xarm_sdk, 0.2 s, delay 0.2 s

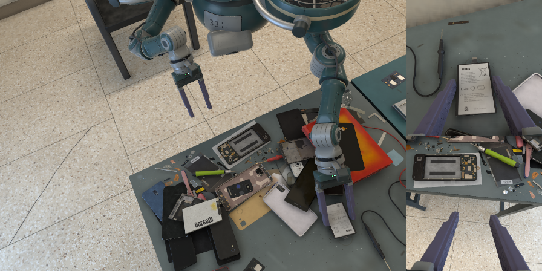R 388 5 843, 35 36 -87, 71 -70 0, 50. L 574 462 783, 61 39 -68, 54 -84 0, 59. Camera 890 311 1665, -43 -27 -86, -35 93 -12
right.set_servo_cartesian([387.7, 5.0, 842.8, -179.9, -30.0, 45.6])
right.set_gripper_position(527)
left.set_servo_cartesian([574.4, 462.3, 782.6, -179.8, -46.9, 32.5])
left.set_gripper_position(627)

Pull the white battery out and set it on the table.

right.set_servo_cartesian([387.8, 5.2, 842.9, -179.9, -30.1, 45.6])
left.set_servo_cartesian([574.7, 462.4, 778.2, -179.8, -46.9, 32.4])
left.set_gripper_position(490)
